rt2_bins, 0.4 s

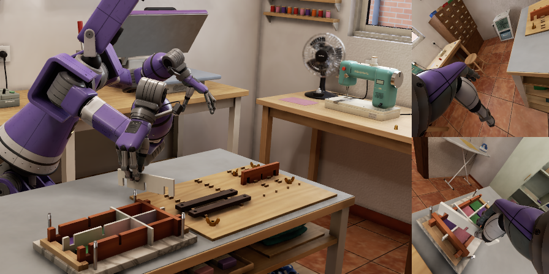R 371 -582 149, 4 -1 -100, -39 -92 -1, 1, tips 16 38 124, 24 55 125, 7 54 126, -10 42 56. L 455 301 122, 0 0 -100, -100 0 0, 96, tips 15 12 123, 21 -106 124, 4 -106 125, -13 -107 122. Base. Camera 623 -1988 654, -5 96 -27, 100 7 4

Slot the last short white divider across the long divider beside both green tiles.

0 84 59 131 127 125 80 255 128 128 128 128 128 128 128 128 128 128 128 128 128 128 128 128 128 128 0 128 128 128 128 128 128 128 128 128 128 128 128 128 128 128
